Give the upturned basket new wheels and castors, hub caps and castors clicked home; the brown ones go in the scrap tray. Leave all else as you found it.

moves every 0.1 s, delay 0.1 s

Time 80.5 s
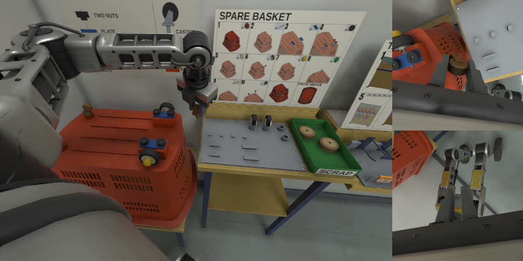C543 R586570257447584503567545441013e620516184 L504582359502596528578515439031e432527334 E535544

L551508484499497489500e531505508
L551507484499497489500
L552506484498496488500
L552507484498496488500
L552507484499497489500
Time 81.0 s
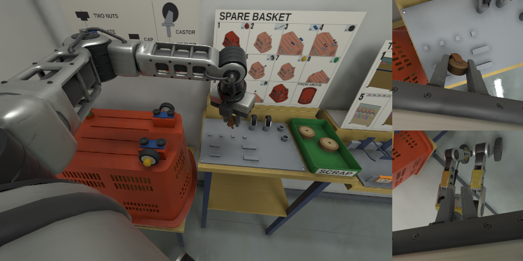C543 R586570257447584503567545441013e620516184 L533586350521594525583496445031e449531338 E535544

L551506484499497489500
L551506484499496488500
L552506484499496488500
L552506484499497488500
L551506485499497489500
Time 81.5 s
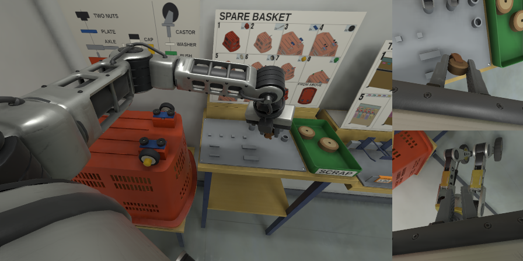C543 R586570257447584503567545441013e620516184 L562590341539589525584477451031e469537337 E535544

L551506485499496489500
L551506485499496488500
L551506485499497488500
L551505486499497489500
L548504486499497490500
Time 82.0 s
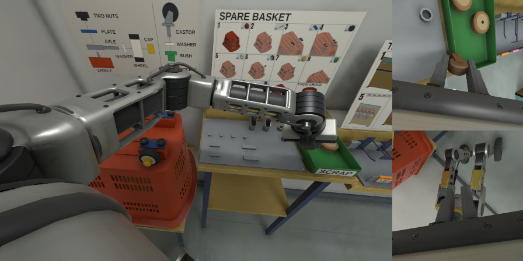C543 R586570257447584503567545441013e620516184 L590593333555579525580458458031e489544330 E535544

L543505487499497491500
L531504492500497493500
L519502496500498495500
L509500499
L502500500
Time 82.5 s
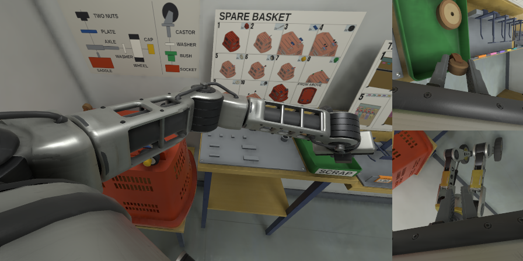C543 R586570257446584503567545441013e620516184 L611595327565571527575446463031e503549319 E535544

hold
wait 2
L500500500
L500504500
L501510500
L501518500
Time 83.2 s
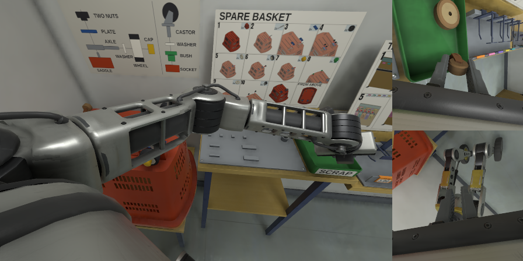C543 R586570257446584503567545441013e620516184 L611596327565571527575445463031e504549318 E535544

L501523500
L501523501
L501518500
L500510500
hold
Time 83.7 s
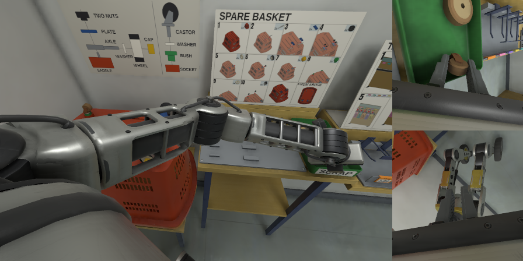C543 R586570257446584503567545441013e620516184 L612607327565571527575445463031e505554315 E535544

L500500501
hold
hold
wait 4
L500500500500500500514
hold
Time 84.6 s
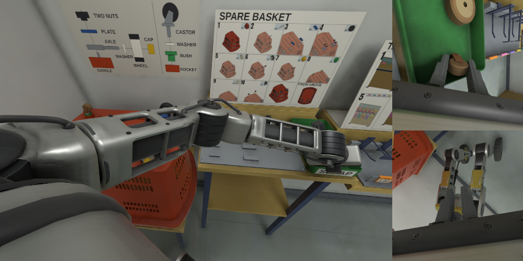C543 R586570257446584503567545441013e620516184 L612608327565571527575445463031e505554315 E535544

hold
hold
L500494500
L500484500
L496475504500499501500
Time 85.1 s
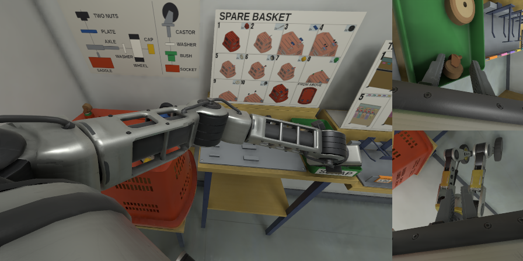C543 R586570257446584503567545441013e620516184 L612607327565571527575445463045e505554315 E535544

L491468510501498504500
L481473521502496508500
L470488532502493513500
L463499540503491516500
L461502542503490516500
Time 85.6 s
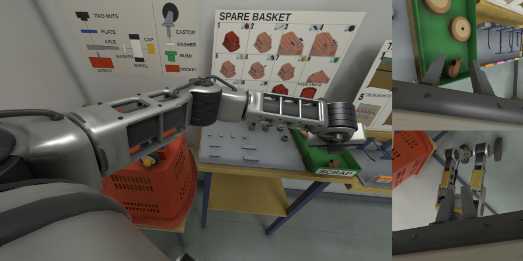C543 R586570257446584503567545441013e620516184 L603595336554577533583456467045e502545322 E535544

L460502541503490516500
L460502541503490517500
L461501540503490516500
L463500538503491515500
L469500532503492513500
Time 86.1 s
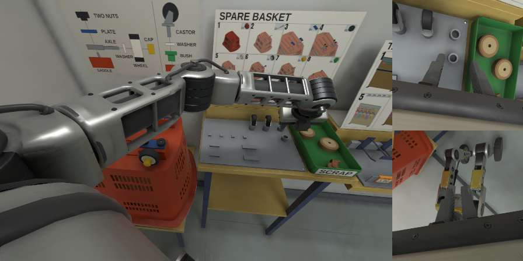C543 R586570257446584503567545441013e620516184 L582595358522587545597485482045e498539325 E535544

L479500521502494509500
L489500511501497505500
L496500504
L499500501
hold
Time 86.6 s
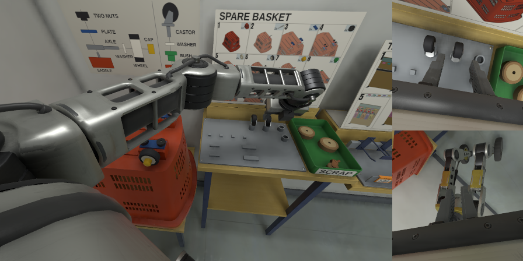C543 R586570257446584503567545441013e620516184 L571595369505587548600500491045e499538325 E535544

hold
L500506503
L500512506
L500516508500500501500
L501517509
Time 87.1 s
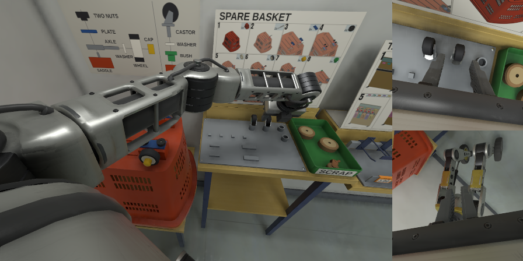C543 R586570257446584503567545441013e620516184 L571599371505587548600500491045e500539324 E535544

L501515508
L501511505
L500505503
hold
hold
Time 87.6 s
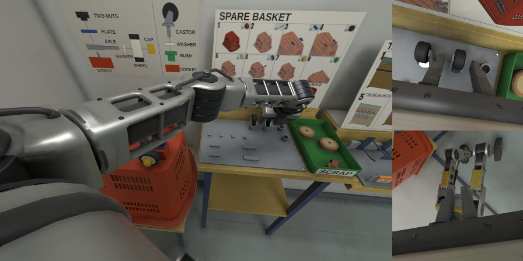C543 R586570257446584503567545441013e620516184 L571605374504587548600500491045e503543321 E535544

hold
L500500500500500500460
L500500500500500500460
L500500500500500500464
hold
L500496500
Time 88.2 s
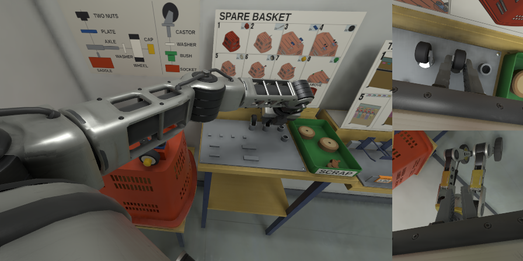C543 R586570257446584503567545441013e620516184 L571605374504587548600500491021e503543321 E535544

L501488500
L499479500
L495472498500499500500
L485470495500497500500
L471471489500496500500
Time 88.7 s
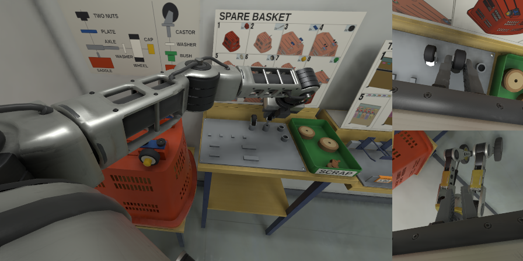C543 R586570257446584503567545441013e620516184 L570595373504587549600500492021e500538324 E535544

L459474486500495500500e455487526
Re500501500 L452478486499494500500e452491522
L448483487499493501500
L445489488500493501500
L444496489499493501500
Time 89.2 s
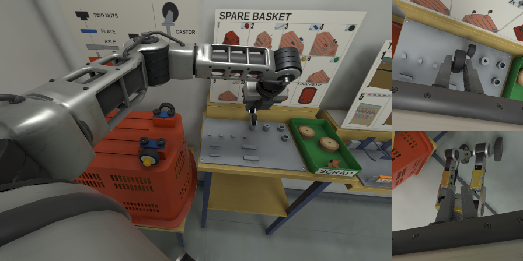C543 R586570257446584503567545441013e620516184 L546582366499587549600500502021e477531336 E535544

L443498490499493500500
L443498490500494500500
L443499491500494501500
L443499491499493501500
L443499491499493501500
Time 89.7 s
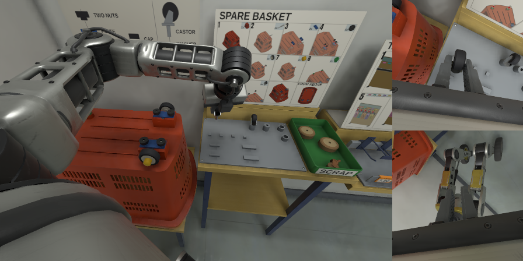C543 R586570257446584503567545441013e620516184 L515580360494587549599500513021e449530338 E535544

L442499491500493501500
L443499491500493500500
L443499490499494500500
L443499490499494501500
L443499491500493501500
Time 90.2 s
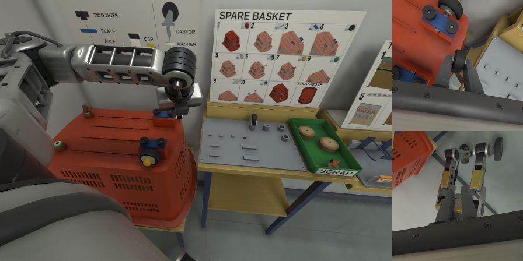C543 R586570257446584503567545441013e620516184 L480579354487587547596500526021e415530326 E535544

L443499491500493500500
L443499491500494500500
L443498490500494501500
L444498490499493501500
L444499490499493500500
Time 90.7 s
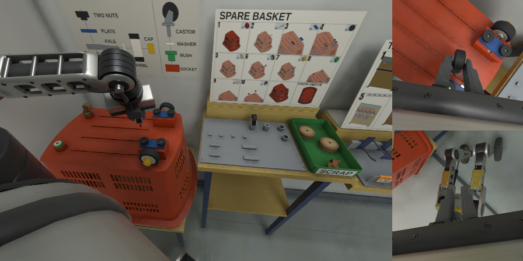C543 R586570257446584503567545441013e620516184 L452579349482587545593500537021e395529305 E535544

L444499491500494500500e475501440
L444498491500494501500e481503440
L444498491500493501500e487502442
L444498490500493500500e494500444
L444499490500494500500e498500449
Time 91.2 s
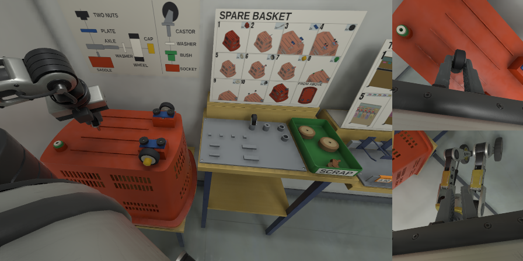C543 R586569257446584503567545441013e620516184 L421578343477588542588500548021e383529273 E535544

L444501492500494500500e501500456
L446506494500493501500e502500466
Re500500500 L450515497500493501500e503502477
L458519500500495500500e502502486
L471515501500497500500e501502493
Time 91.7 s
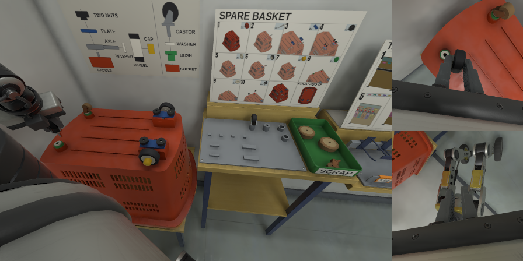C543 R586570257446584503567545441013e620516184 L392582340472588539581500558021e384530251 E535544

L484510500500498501500
L494504500
L499501500500499500500
hold
hold
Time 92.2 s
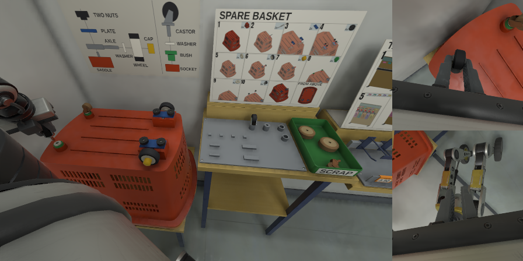C543 R586569257446584503567545441013e620516184 L386586340470588538580501560021e384530250 E535544

L501502501502500501500
L501504501503500502500
L501504500503500502500
L501504500503500502500
L500505500
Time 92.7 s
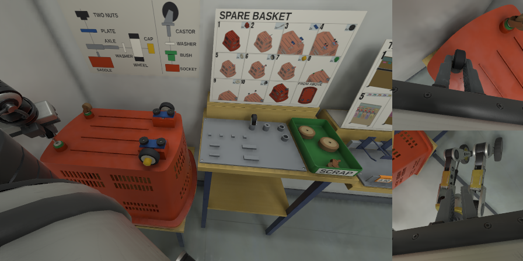C543 R586569257446584503567545441013e620516184 L386588340468585542580500560021e384531249 E535544

L500505500
L500506500
L500506500
L500504500
hold
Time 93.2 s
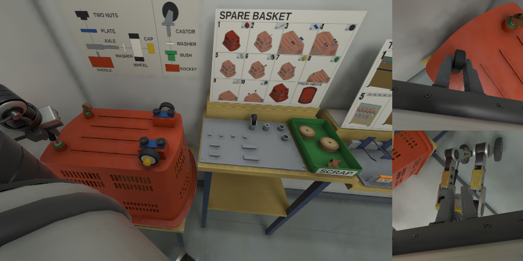C543 R586569257446584503567545441013e620516184 L386591340468585542580500560021e384531249 E535544

hold
L500501500
L500505500e500504499
L500509500e500505500
L500511500e500504502
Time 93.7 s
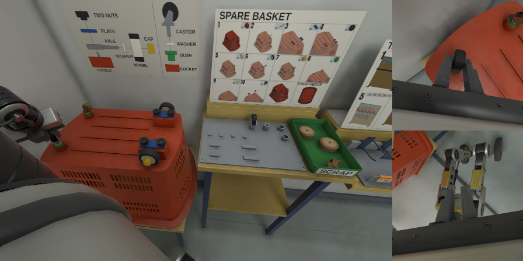C543 R586570257446584503567545441013e620516184 L386593340468585543580500560021e384532249 E535544

L500511500
L500510500
L500513500e499497504
L500513500
hold
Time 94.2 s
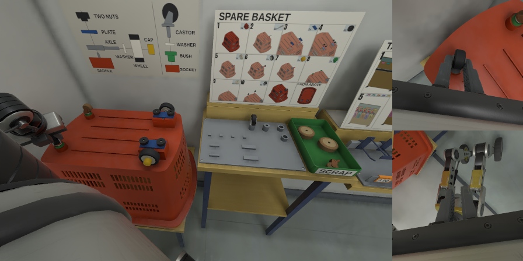C543 R586570257446584503567545441013e620516185 L386595341466583544580500560021e384532250 E535544

L501507500
L501503500e499491504
L501499500
L501497500
hold
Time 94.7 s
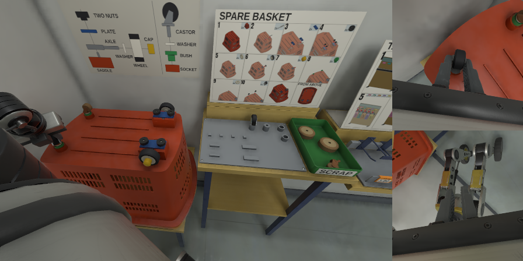C543 R586570257447584503567545441013e620516184 L386595340467584543580500561021e384530250 E535544

hold
L501497501500501500531
hold
L501497500
hold
hold
